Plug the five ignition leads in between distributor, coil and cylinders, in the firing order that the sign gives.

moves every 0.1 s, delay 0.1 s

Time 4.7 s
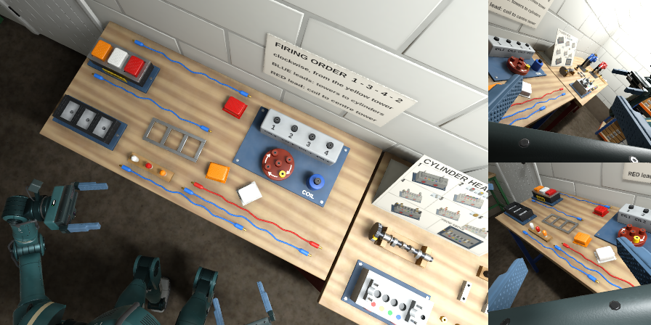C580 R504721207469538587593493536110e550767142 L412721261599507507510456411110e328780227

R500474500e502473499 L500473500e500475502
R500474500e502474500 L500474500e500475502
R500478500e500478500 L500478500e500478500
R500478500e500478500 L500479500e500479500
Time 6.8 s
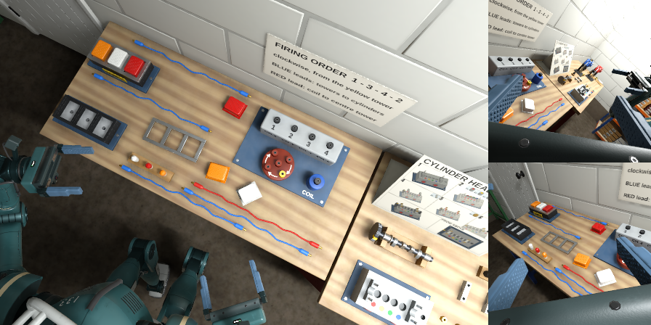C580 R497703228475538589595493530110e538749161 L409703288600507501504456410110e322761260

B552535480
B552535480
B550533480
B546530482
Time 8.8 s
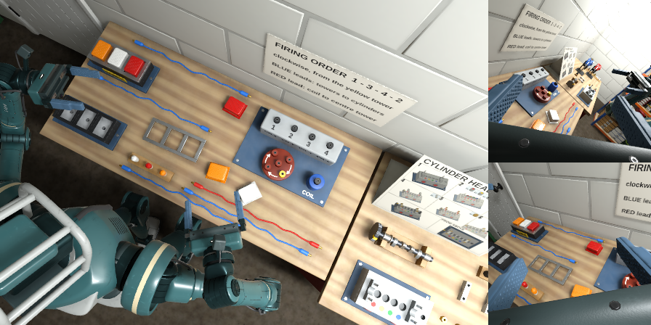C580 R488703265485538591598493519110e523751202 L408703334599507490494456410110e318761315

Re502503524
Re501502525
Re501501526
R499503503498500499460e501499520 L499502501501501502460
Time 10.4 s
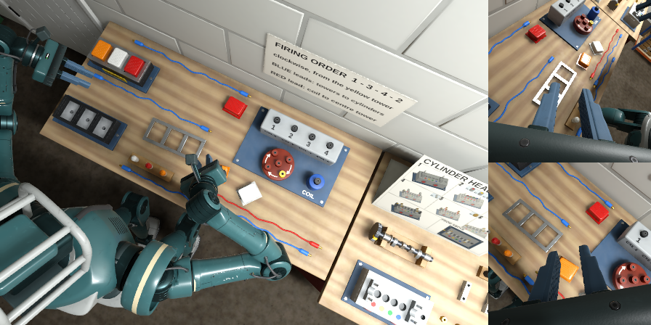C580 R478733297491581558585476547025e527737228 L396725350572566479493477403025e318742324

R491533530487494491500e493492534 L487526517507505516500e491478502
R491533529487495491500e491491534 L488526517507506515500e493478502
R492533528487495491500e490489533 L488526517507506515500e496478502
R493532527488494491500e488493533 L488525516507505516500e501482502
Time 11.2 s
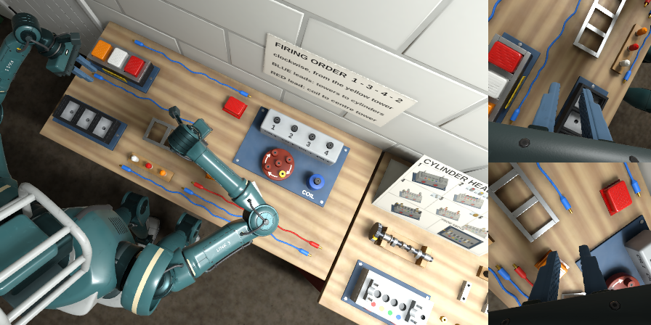C580 R471762320509597522568478570025e516730256 L385747364530594486483491402025e317727326

R495528522489495492500e478496529 L489524515507505516500e505490504
R495528521489495492500 L489524514507506516500e508493503
R495528520489495492500e474498528 L489524514507506515500e507494504
R495528519489495492500e474495526 L489524514507506515500e509494502
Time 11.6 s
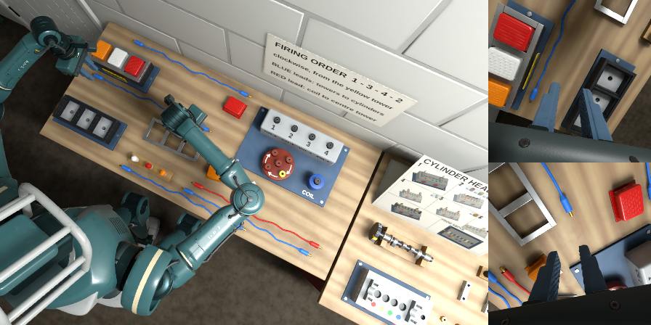C580 R468774329520598506560483578025e506729269 L380758371506600494476496403025e320723328

R496526518490495492500e472497525 L490523513507506516500e510497502
R496526516490496492500e470504523 L490522512507506516500
R497525514491496493500 L491522511507505516500
R498524512491496493500 L491522510507505515500
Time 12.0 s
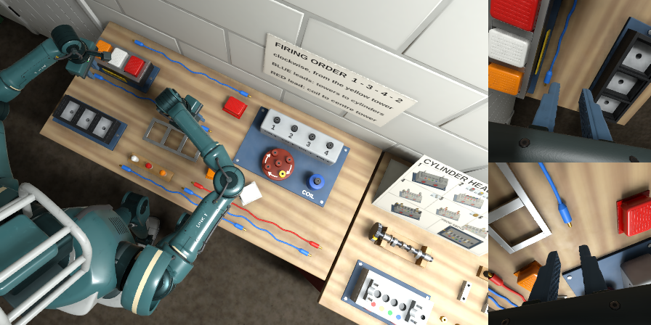C580 R467785336532595493553489584025e493730279 L376767376482598505468499405025e325723329

R499522510490495493500 L493519508507506515500
R499519507490495493500 L494517507507506516500
R500516504491496493500 L495515506507506515500
R501513502492496493500 L496512504506505513500
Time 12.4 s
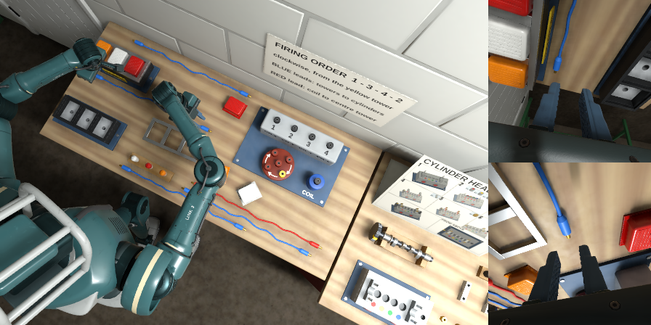C580 R466794339542589481547497588025e480733285 L373775379461591517460500408025e330725330

R501509501494497495500 L497508502505504510500
R501505500496498497500 L499505501503502507500
L500502500501501503500
hold
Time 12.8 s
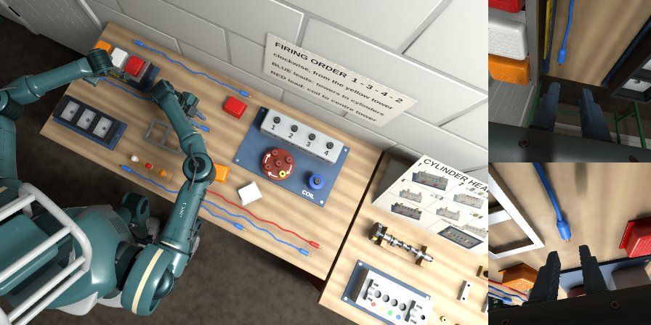C580 R467796339548585477543500590025e474734286 L372777380452585523456500410025e332725331

hold
hold
R501505499498500496500
R502510498496500492500
R502514498495500489500
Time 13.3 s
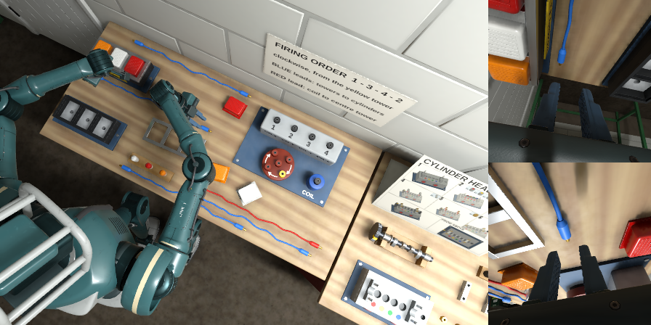C580 R467798339551583475543500590025e471736287 L372777380452585523456500410025e332725331

R504515498494500488500
R503516498495500490500
R502516499497500493500
R501515499
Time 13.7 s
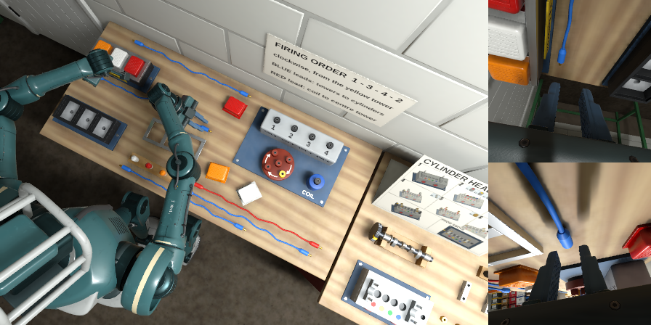C580 R468804338562572469544500590025e458742288 L372777380452585523456500410025e332725331

R500513500
R500508500
hold
R500501500
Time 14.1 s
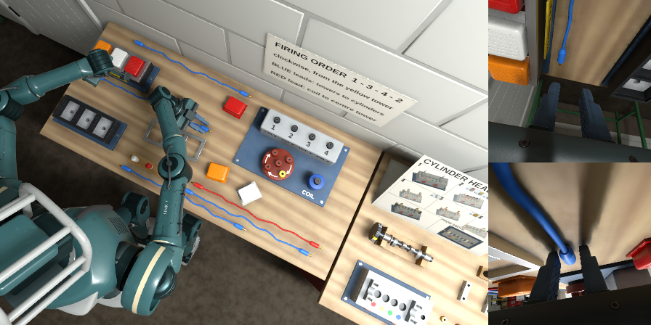C580 R468808338564570469544500590024e455744288 L372777380453585523456500410025e332725331

R500501500500500500476
hold
hold
hold
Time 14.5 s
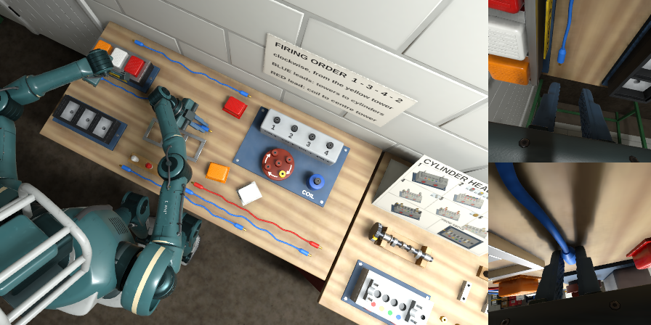C580 R468808338564570469544500590015e455744288 L372777380453585523456500410025e332725331

hold
hold
R509494496501500501500 L508501498
R519486491501500502500 L518502495e514495502
R529482486 L528502491e523493503
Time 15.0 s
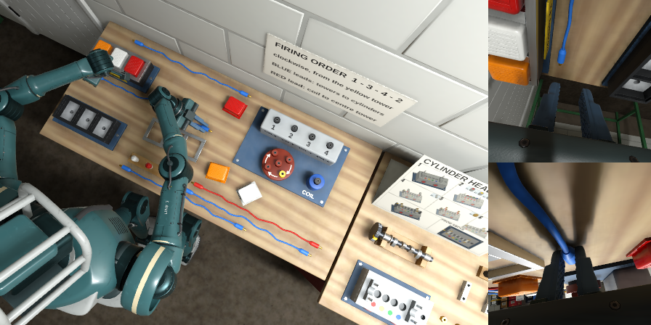C580 R470807337564571470543500590014e465741287 L374778379453585523456500410025e335725331

R533482483500500502500 L533502489
R534484482e547477487 L535505488e531494502
R535485481500501502500e542472486 L536507488e533494501
R536487481e538475483 L535508488
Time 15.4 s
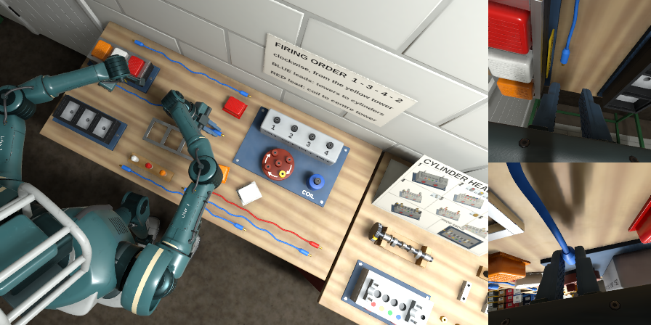C580 R485800330562573471543500590014e485732283 L389779375452585523456500410025e348722332

R536487481501500501500 L534512487
R535487482501500501500 L533515487
R536487482500500502500 L532517487500500500500
R536487482 L530520487
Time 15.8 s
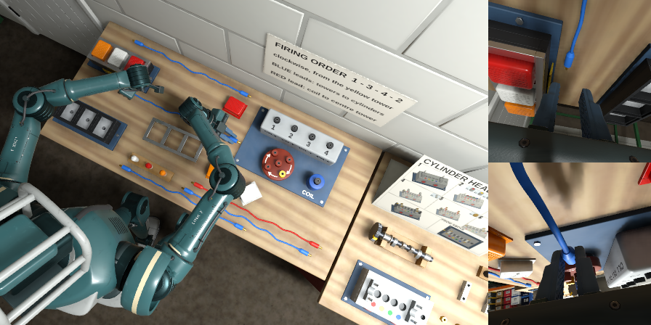C580 R500794322560575471543500590014e500725274 L403785369452585523456500410025e361726330

R535487483500500501500 L527521487
R535487483501501501500 L524520488
R533488484 L520516490
R526491487500500501500 L515512492
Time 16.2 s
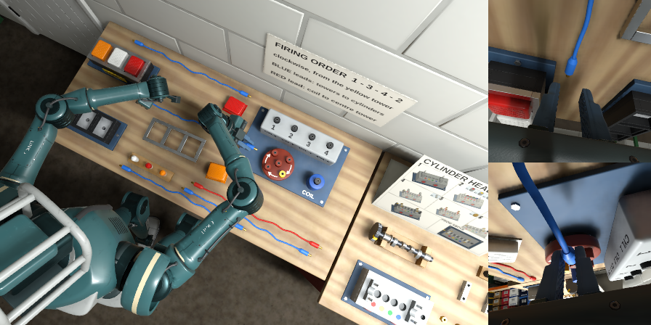C580 R516788315558576472544500590014e511720263 L415793364452585523456500410025e372731326

R518494491 L510508495
R509496495 L505505498
hold
hold
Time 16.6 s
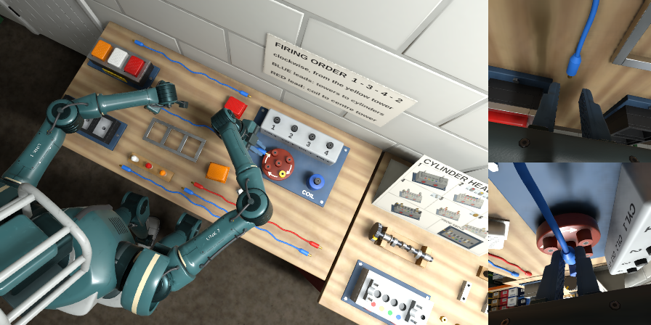C580 R522786311558576472543501590014e514719260 L419796362452585523456500410025e375733325

R500500501
R500500501501500500500
R500500500
hold
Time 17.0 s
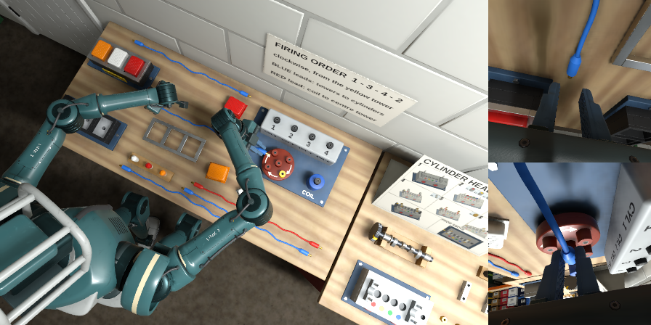C580 R522786312558577472543500590014e514719260 L418796362453585523456500410025e375733325

hold
hold
hold
hold
